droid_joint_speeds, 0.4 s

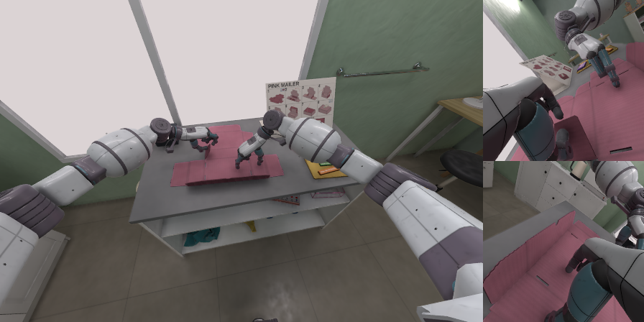R joints 75 37 -57 85 92 -74 -63, 710 -117 21, 0 0 -100, -13 99 0, 59, tips 26 4 153, 20 113 154, 8 54 92. L joints 83 37 -71 73 121 -42 -70, 833 67 51, 15 -38 -91, -24 88 -41, 10, tips 24 -37 133, 26 -80 135, 8 -54 93. Torso joints 459. Base. Head -8 49. Camera 199 -10 636, 66 -9 -75, -14 -99 0

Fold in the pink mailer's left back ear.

[0.00, 0.00, 0.00, 0.00, 0.00, 0.00, 0.00, 0.53, 0.000, 0.000, 0.000, 0.000, 0.000, 0.000, 0.000, 0.000, 0.000, -0.02, -0.12, -0.07, -0.07, -0.01, 0.10, -0.01, 0.92, 0.000, 0.000, 0.000, 0.000, 0.000, 0.000, 0.000, 0.000, 0.000, 0.001, 0.000, 0.000, 0.000, 0.00, 0.00]
